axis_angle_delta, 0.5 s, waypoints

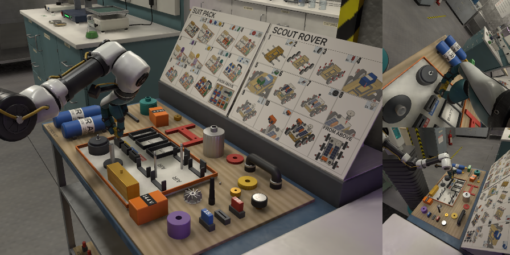R 556 -153 49, 8 -3 -100, 20 98 -2, 18, tips 15 30 124, 23 60 125, 6 67 124, -10 43 56, -22 42 51. Base. Camera -161 -941 535, 73 54 -42, 59 -81 0

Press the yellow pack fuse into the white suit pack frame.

position: -0.1 0.0 -0.2; rotation: 0.55 0.83 0.09 0.2; gripper: 0.3; thumb: 0.0 2.5 -0.9; index: -0.1 -0.2 -0.1; middle: 0.0 -2.1 -1.0; ring: 0.0 0.0 0.0; little: 0.0 0.0 0.0
base: 0.0 0.0 0.0
